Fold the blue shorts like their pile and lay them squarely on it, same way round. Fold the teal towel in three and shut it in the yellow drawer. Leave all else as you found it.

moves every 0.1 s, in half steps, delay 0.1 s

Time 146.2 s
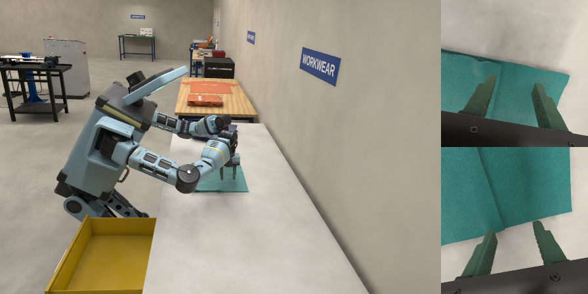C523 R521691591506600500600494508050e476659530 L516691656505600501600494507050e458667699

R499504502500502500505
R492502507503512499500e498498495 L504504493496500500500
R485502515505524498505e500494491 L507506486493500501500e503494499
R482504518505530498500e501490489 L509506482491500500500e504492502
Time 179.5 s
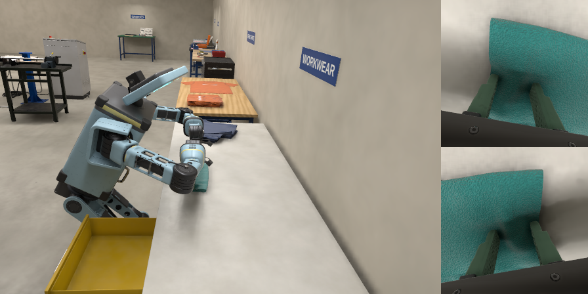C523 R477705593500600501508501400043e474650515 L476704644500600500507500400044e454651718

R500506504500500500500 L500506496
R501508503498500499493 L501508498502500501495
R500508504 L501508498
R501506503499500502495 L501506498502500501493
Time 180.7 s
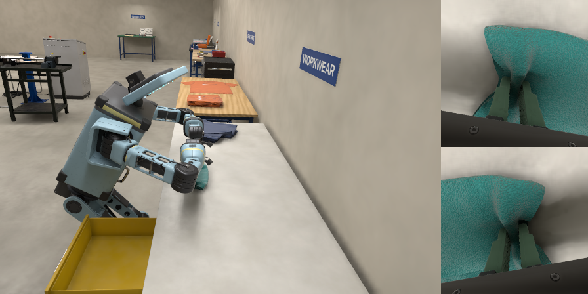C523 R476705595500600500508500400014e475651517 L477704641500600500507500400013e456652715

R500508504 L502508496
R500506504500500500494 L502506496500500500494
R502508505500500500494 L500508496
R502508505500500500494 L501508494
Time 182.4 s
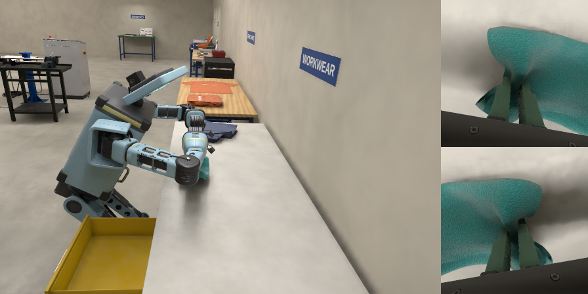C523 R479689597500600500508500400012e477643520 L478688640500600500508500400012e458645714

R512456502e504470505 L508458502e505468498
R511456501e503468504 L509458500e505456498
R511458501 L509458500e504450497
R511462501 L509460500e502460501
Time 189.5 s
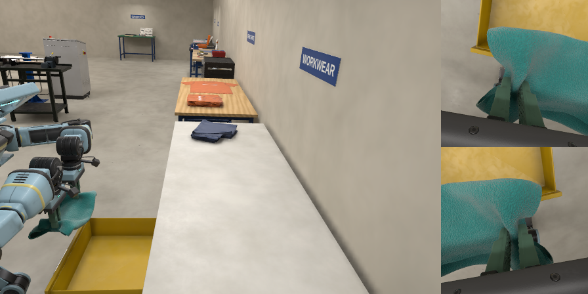C523 R371675467500600500507500400012e365634391 L369674510500600500507500400012e349632584

hold
hold
hold
hold
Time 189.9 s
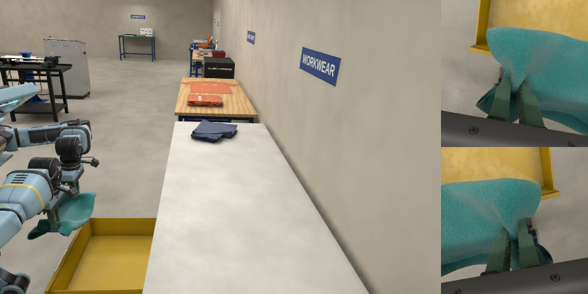C523 R370675467500600500507500400012e365634391 L369674510500600500507500400012e348632583

hold
hold
R526510502 L526510502
R553520503 L550520504
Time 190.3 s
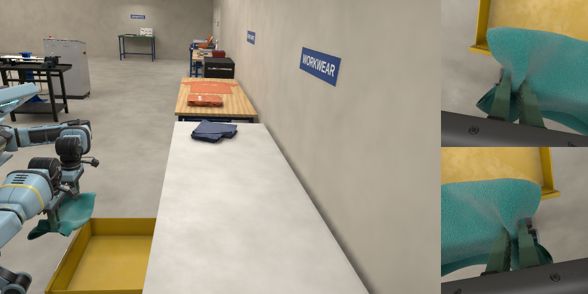C523 R370675466500600500507500400012e365634391 L369674510500600500507500400012e348632583

R564524502 L561526505
R563522504 L561524505
R561522505 L560522507
R562524503 L560522507
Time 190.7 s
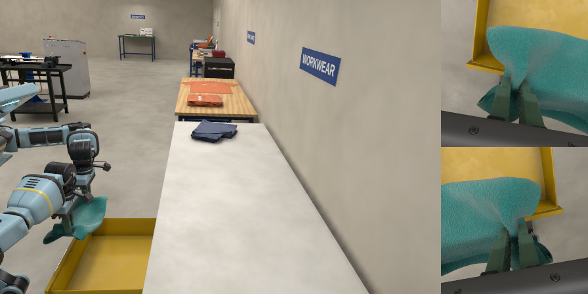C523 R383680467499600500507500400012e366637393 L381679510500600500507500400012e350635580

R563524504 L561524505
R559524504501498498500 L556526505
R544532503e502506513 L541534504e507508483
R529542501 L526542502e503512490
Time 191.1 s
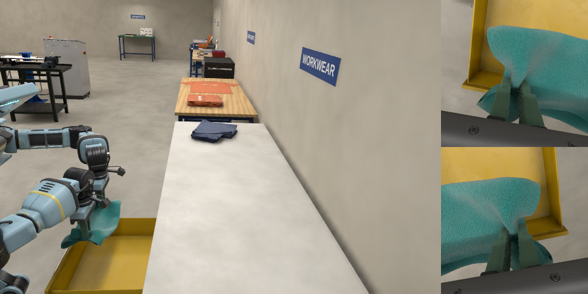C523 R396685468500600500507500400012e367639397 L394684512500600500507500400012e352637576

R520548501 L520546501
R519550499 L519548503
R521548500 L520550504
R520548501 L521548502
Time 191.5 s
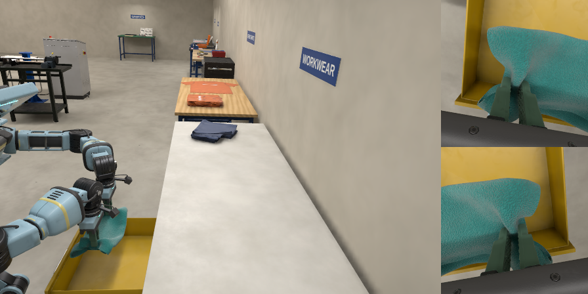C523 R402695468500600500508500400012e367643399 L399694512500600500507500400012e352641573

R520548501 L520548501
R518548500 L517548502
R513552500 L512554504
R505558498 L505558503
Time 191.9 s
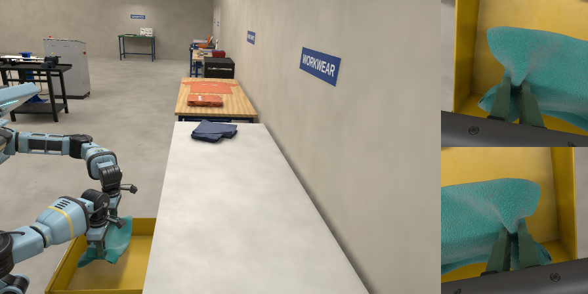C523 R406707469500600500508500400012e366650402 L404706513500600500507500400012e352648570

R503560499e496524507 L502560501e497522492
R501560498e496522507 L502560501
R502560496e495526509 L501560503
R502560496e494528508 L499558502
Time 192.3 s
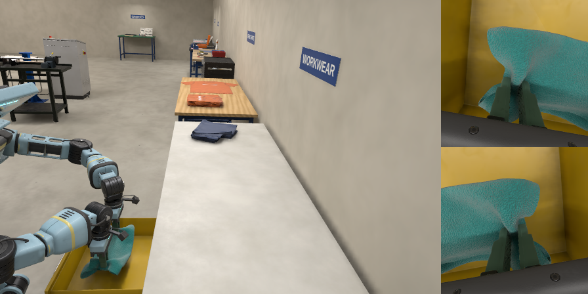C523 R407719468500600500508500400012e365654404 L405718513500600500507500400012e352652569

R501550498 L497548501
R496540498 L496540500
R494536499 L495536502
R494536499 L495536502
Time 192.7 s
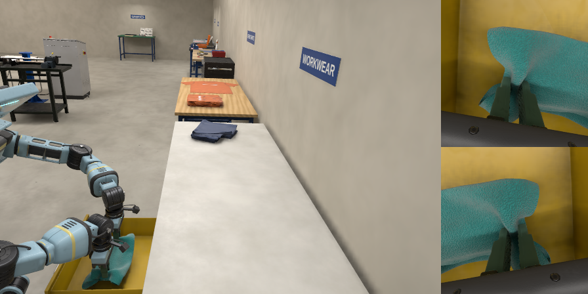C523 R407730468500600500508500400012e364659405 L404729513500600500507500400012e351658567

R496536500 L495538502
R495534497 L496534500
R496520498 L497520501
hold
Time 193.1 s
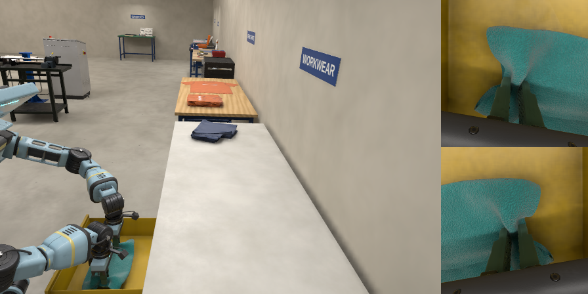C523 R405738468500600500508500400012e363663406 L403737513500600500507500400012e350662566

R500500500
L500500500
hold
R500504500497500501500 L500506500
R500510500 L498510499502498501500
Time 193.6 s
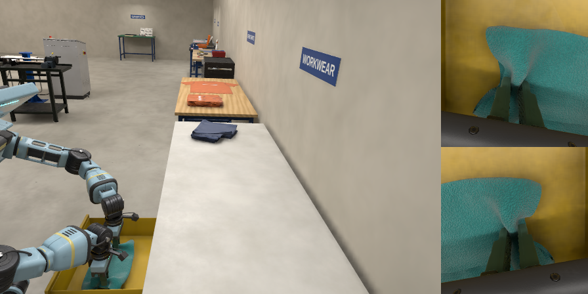C523 R405739468500600500508500400012e363664406 L403738513500600500507500400012e350662565

R500514500 L499512497
R499512502 L499510497
R499506502
L500504500
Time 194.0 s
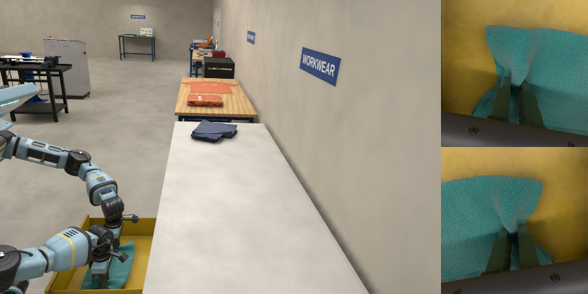C523 R405741468500600499508499400012e362665408 L403740513500600501508501400012e350663564

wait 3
R500502500
hold
R500504500
L500504500
R500502500
R500502500499502502500 L500502500
hold
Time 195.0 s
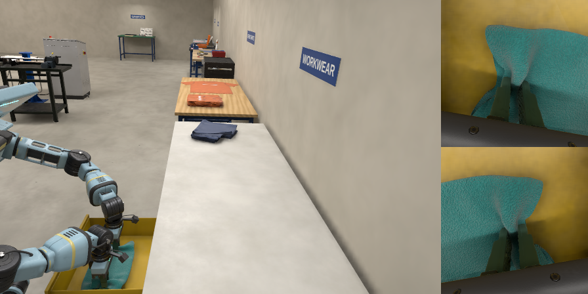C523 R405741468500600499508499400012e362665408 L403740513500600501508501400012e350664564

R500504500500500500500
hold
R500502500500500500510 L500504500500500500510
R501502498500500500506 L499504502500500500505
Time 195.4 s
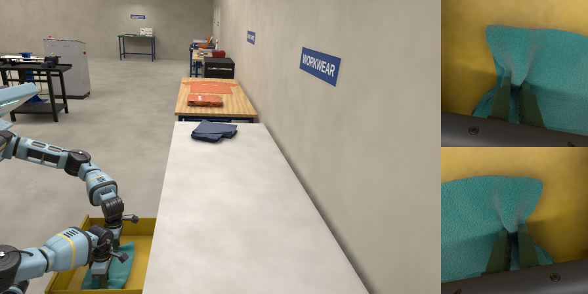C523 R405741468500600499507499400012e362665408 L403740513500600501508501400012e350664564

R500502496 L498502504500500500503
R501504494 L500502504
R501504494500500500510 L500502504500500500505
R501502494 L499502506
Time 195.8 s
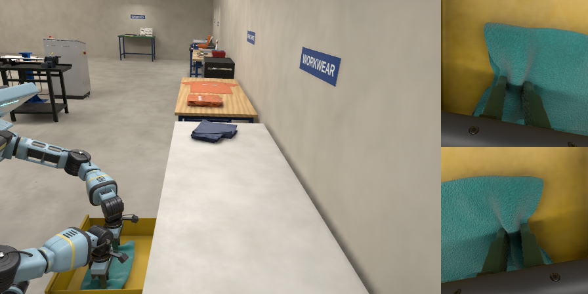C523 R405741468500600499507499400018e362665407 L403740513500600501508501400023e349664565

R501502494500500500508 L499502506500500500506
R501504494 L502502505
R501504494499500502505 L502504505500500500505
R501502494 L499504506
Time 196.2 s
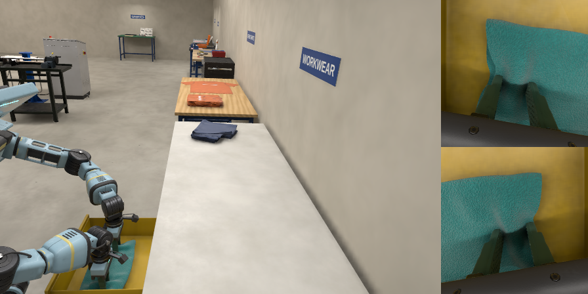C523 R405741467500600500507500400033e362665406 L403740514500600501508501400033e349664565

R500502496500500500506 L499502506500500500505
R499504493 L501502507
R499504493500500500505 L500502504499500502506
R501502494 L499504506
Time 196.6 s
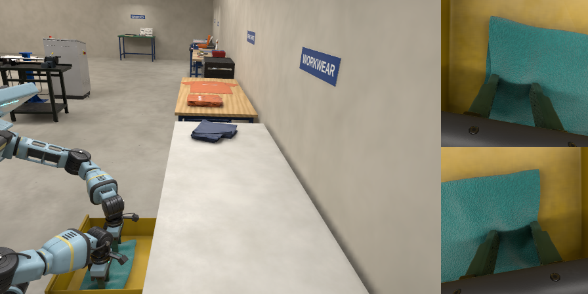C523 R405741465500600499507499400048e362665405 L403740515500600501508501400048e349664567

R501502494500500500505 L499504506500500500505
R501504494 L499502506
R500504496 L500502504
hold
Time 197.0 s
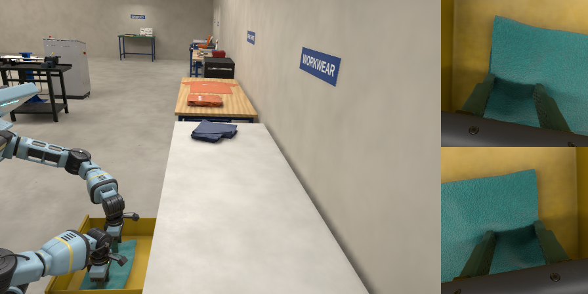C523 R405741464500600500507500400054e362665404 L402740516500600500508500400054e349664567

hold
hold
R501488498 L499486502
R501470498 L499470502
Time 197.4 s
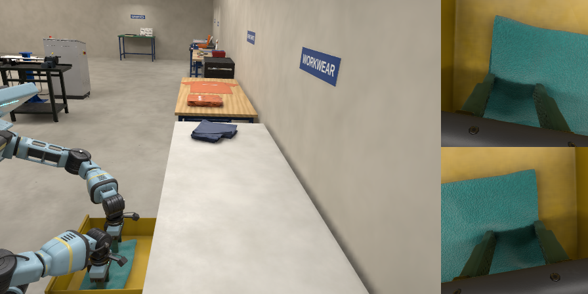C523 R405741464500600500507500400054e362665404 L402740517500600500508500400054e348664568

R500462500 L502462501
R500460500 L500460500
R497448501 L500446500
R498432504 L497434501
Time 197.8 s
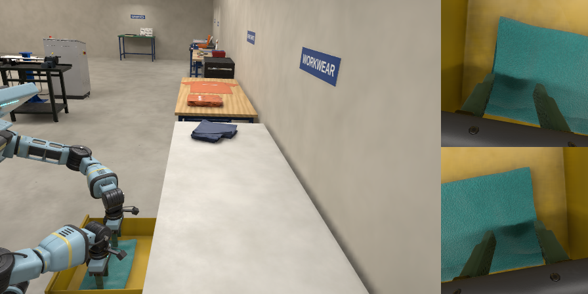C523 R405733464500600499507499400054e363662402 L402731517500600500508500400054e349660570

R496426503 L496428503e506462519
R497428501e509462487 L496428503e505460516
R496428503e508460489 L497428501
R492432503501500498496 L493432505
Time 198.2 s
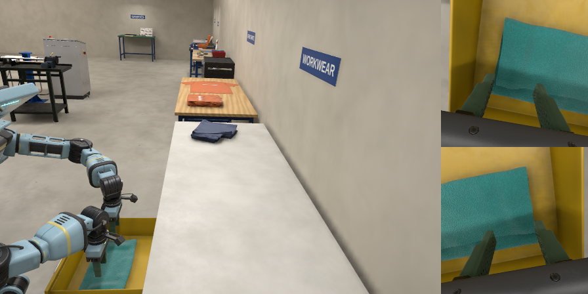C523 R405717464500600499507499400054e364655399 L402715517500600500508500400054e350653574

R473458508501498489500 L472448524
R454482514502496479496 L450462544
R443496518504494475500 L440470554
R443496518502494474496 L437472555
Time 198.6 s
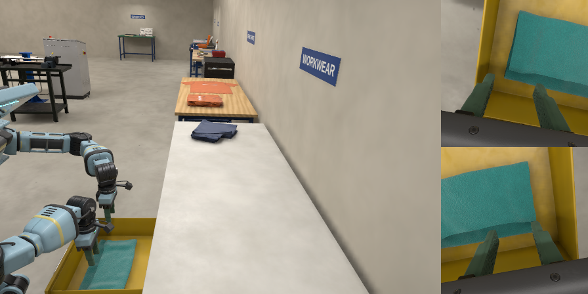C523 R398709466511599501509500400046e364651394 L394705524500600500508500400054e347648582

R443494518502494474500 L436472552
R443494518505494473496 L438472553e450482564
R443494518505494473500 L438472553e447480562
R443494518502494474496 L438472553e444482559
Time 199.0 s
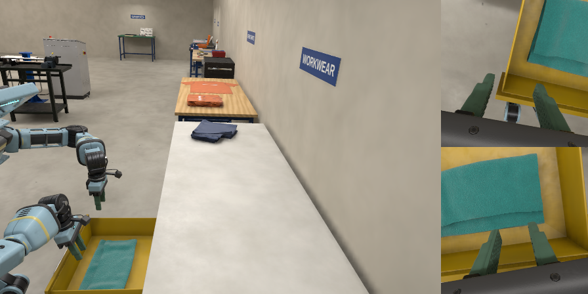C523 R385707470531595505514501401038e362652390 L381698536501600500508500400054e337645597

R442494519502494474500 L438472553e441484557
R442492519502494474496 L437472555e438480553
R443492518502494474500 L437472555
R448492518504494475500e506512532 L443474549
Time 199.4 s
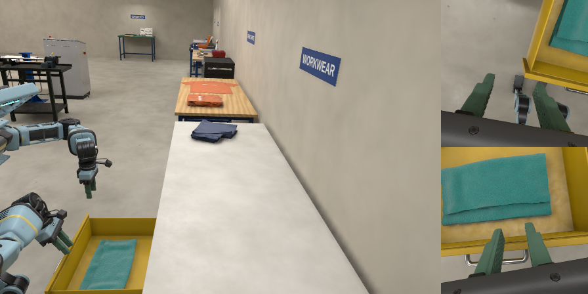C523 R371705475550586510519500402030e363656394 L365691549500600500508500400054e320640612

R468494510503496486500 L464484531
R489498503500498496500
hold
hold
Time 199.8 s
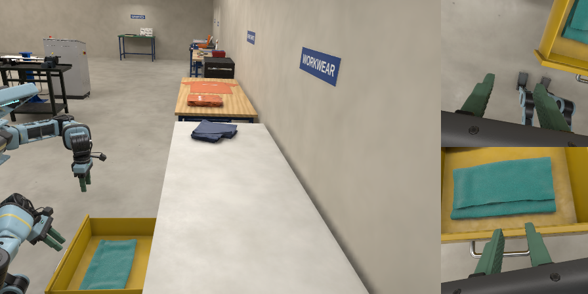C523 R366704476556582512521500402030e363657397 L360689553500600500508500400054e315639616

L500500500
hold
R493508505501500494493
R478520516503500481500
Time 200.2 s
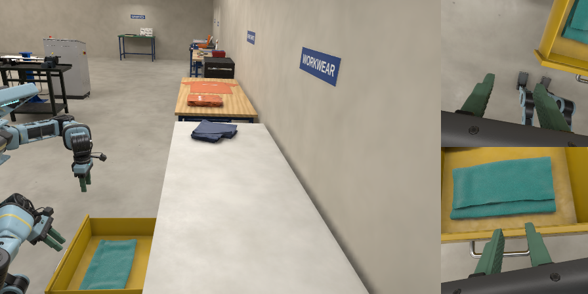C523 R366705476556582512521500402028e363657397 L361689553500600501508501400054e315639616

R466526525505498473492
R465526529507496470500
R473530526506498471495
R484538521507498474500e490530540
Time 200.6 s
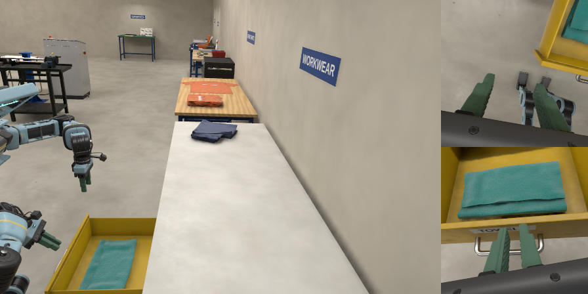C523 R360710481571569516523500403010e362664406 L361689553500600501508501400054e315639616

R494542520506498476500
R497542519505498478500
R501538514504498484500
R511528510502498492500
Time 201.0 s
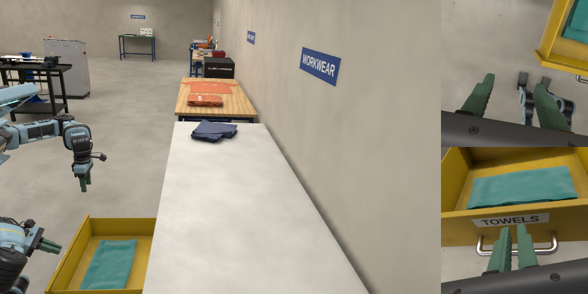C523 R358720486582554520524500403010e359672415 L361689553500600501508501400054e315639615

R519520508501498498503
R521518507500500500503e504494500
R517514502500500500494
R508508502
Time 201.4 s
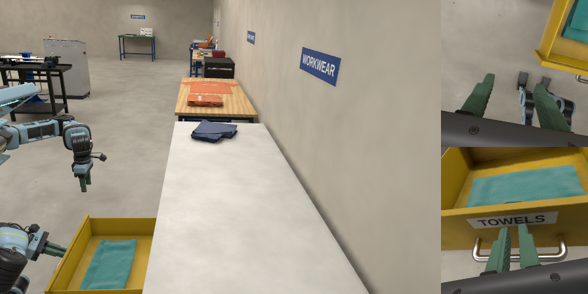C523 R362724487583552521524500403006e359672415 L361689553500600501508501400054e315639615

hold
hold
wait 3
R504502500499500502500
R512506499
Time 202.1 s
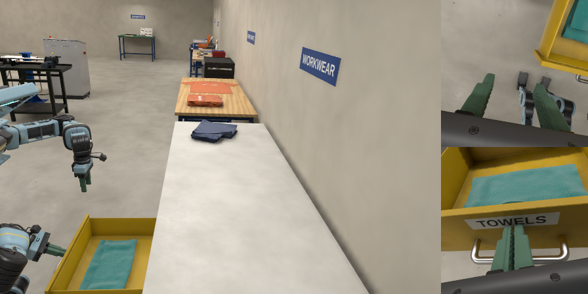C523 R363724487582553521525500403003e359672415 L361689553500600501508501400054e315639616

R516506499
R521506500
R529508501
R536506501
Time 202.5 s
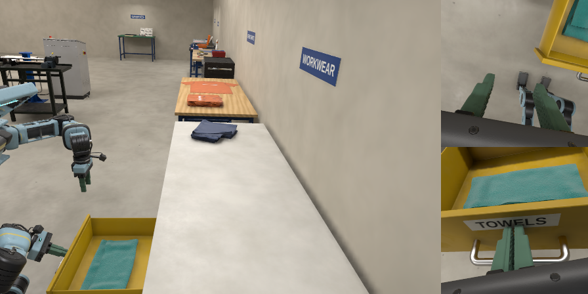C523 R365725488582553521525500403003e359672414 L360689553500600501508501400054e315639616

R542504502e509482491
R546504502e509480491
R554504501e508482489
R558504501e508482489
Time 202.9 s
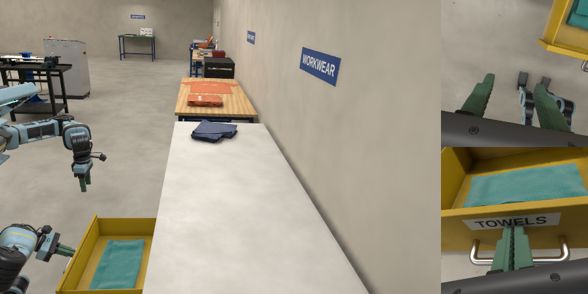C523 R373725488582553521525500403003e361669412 L360689553500600501508501400054e315638615

R564504502e507480490
R564502502e506482492
R564502502e508482493
R564502502e507484495
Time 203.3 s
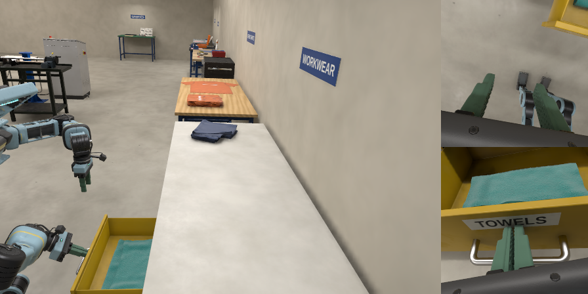C523 R385725489582553521525500403003e362665410 L360689553500600501508501400054e315638616

R566502503e505486496
R566502503e505486498
R564502502e504486500
R564502502e504488502
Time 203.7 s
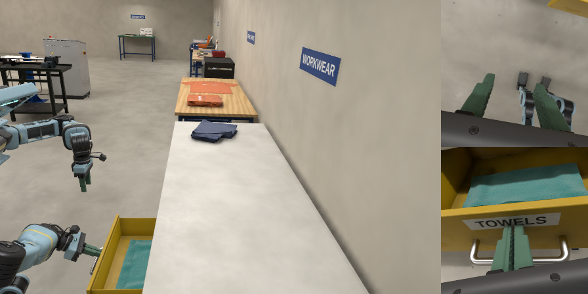C523 R397725490582553521525500403003e364662410 L360689553500600501508501400054e315639615

R564502502e504490505
R564502502e504490505
R563502501e503492506
R563502501e503492511
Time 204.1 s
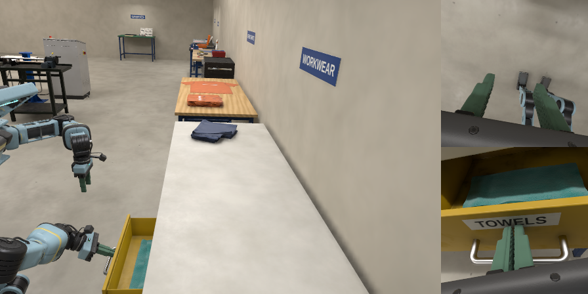C523 R410726491582553521525499403003e365660411 L360689553500600501508501400054e315639615

R561502500e503494511
R558502501502502501500e502496513
R554502501e501496514
R552502500
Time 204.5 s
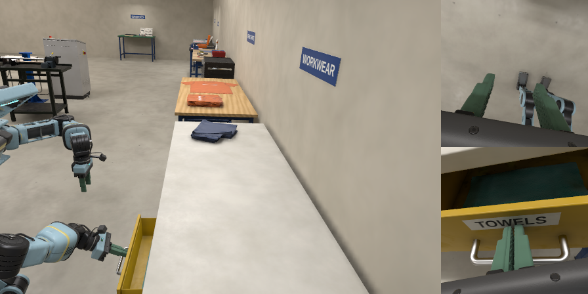C523 R421726492582554521524500403003e365658413 L360689553500600501508501400054e315639615

R547502500
R543502500
R538502500
R535502498
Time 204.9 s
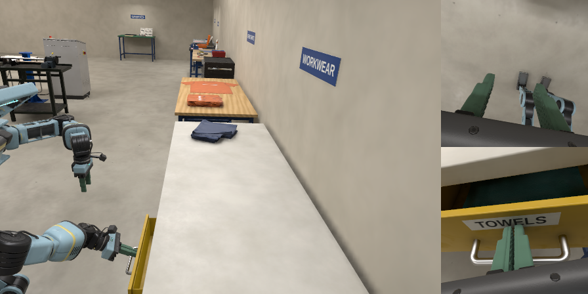C523 R430726493582554521524500403003e365658416 L360689553500600501508501400054e315639615

R530502498
R526502498
R522502498e502494510
R517502498
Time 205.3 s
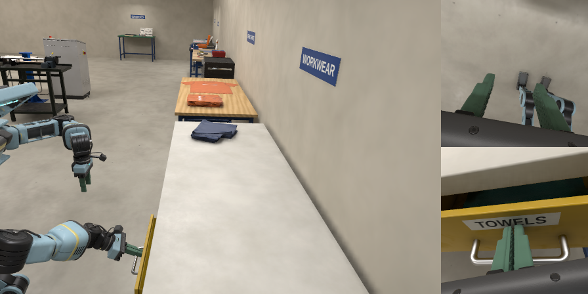C523 R435726493582554521525500403003e365659418 L360689553500600501508501400054e315639616

R514502496
R511502497
hold
hold
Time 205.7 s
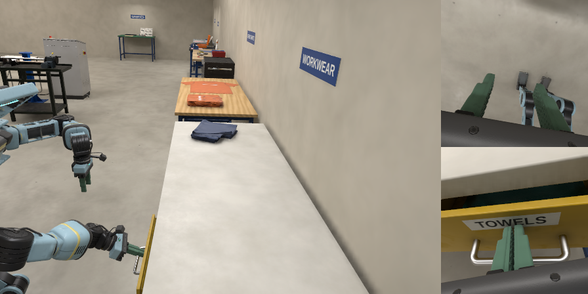C523 R436726493582554521524500403003e365658419 L360689553500600501508501400054e315639616

hold
R511502497
R515502497
R518502496
R518502496
R518502496
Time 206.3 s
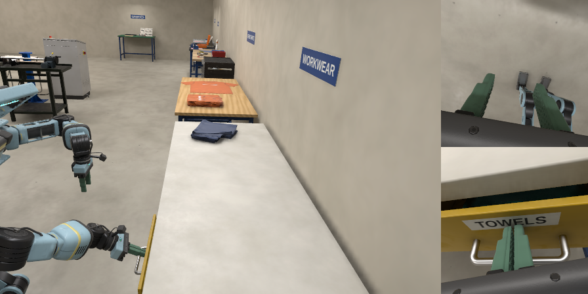C523 R438726493582554521525500403003e365658420 L360689553500600501508501400054e315639616

R517502498
R518502496
R518500496
R520500497
